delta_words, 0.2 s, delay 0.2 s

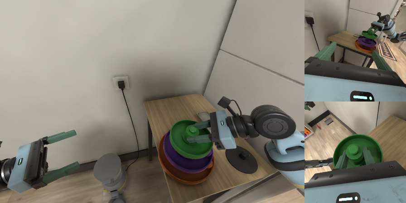R 139 352 246, -76 60 24, 30 0 95, 43. L -243 338 183, 86 7 50, 50 0 -86, 110. Base. Camera 499, 0 64 77, 100 0 0

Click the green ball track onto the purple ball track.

R down 6 away 1 tipaway 0 close 9 B500500500
